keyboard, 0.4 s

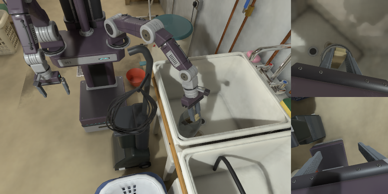R -468 825 622, 0 100 0, -98 0 -18, 110. L 280 858 504, 28 90 -34, -76 0 -64, 34. Camera 1567, 2 81 59, 100 -2 0

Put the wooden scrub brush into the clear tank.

L> f51 s1 i1 j1 x10
